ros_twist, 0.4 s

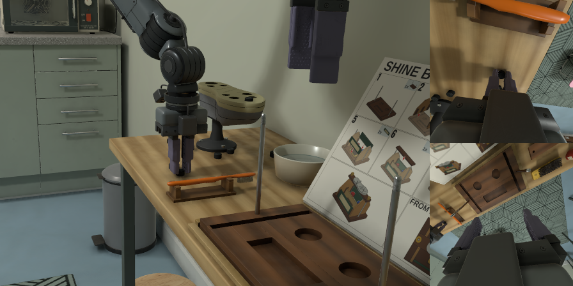R 299 -179 291, 0 0 -100, 0 -100 0, 94. L 164 245 20, 0 0 -100, -95 -32 0, 15. Base. Camera 137 -757 367, 9 96 -28, 100 -8 4

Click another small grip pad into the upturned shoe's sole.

right_twist: {linear: {x: 0.000, y: 0.000, z: 0.000}, angular: {x: 0.00, y: 0.00, z: 0.00}}
right_gripper: {position: 0.094}
left_twist: {linear: {x: 0.003, y: 0.000, z: 0.131}, angular: {x: 0.00, y: 0.00, z: 0.00}}
left_gripper: {position: 0.000}
cmd_vel: {linear: {x: 0.000, y: 0.000}, angular: {z: 0.000}}
